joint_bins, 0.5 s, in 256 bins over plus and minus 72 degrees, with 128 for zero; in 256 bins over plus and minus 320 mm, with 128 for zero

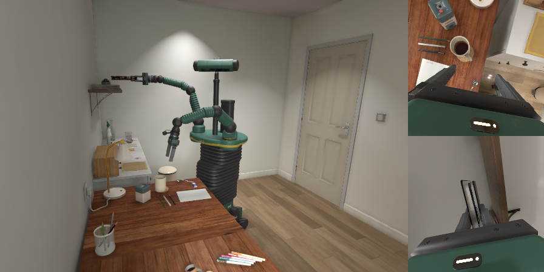R joints 99 15 64 70 39 21 41, 541 -600 776, 92 -39 0, 1 3 -100, 24. L joints 20 56 49 69 -41 58 3, 660 110 212, 22 -10 -97, -42 -91 0, 110. Torso joints 632. Base. Camera 1614 1380 724, -70 -68 -22, -70 71 2

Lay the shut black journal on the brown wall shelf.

128 128 128 128 128 128 128 0 128 128 128 128 128 128 128 255 128 128 122 128
